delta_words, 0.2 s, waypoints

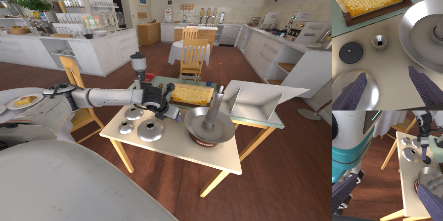R 308 164 -63, -60 67 43, 39 -22 90, 128. L 26 426 419, 27 84 48, 87 0 -49, 89. Base. Head 34 42. Camera 602, 0 67 74, 100 0 0

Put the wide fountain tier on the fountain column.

R right 0 tipaway 0 L left 48 down 24 away 8 ccw 6 B500500500 E500500
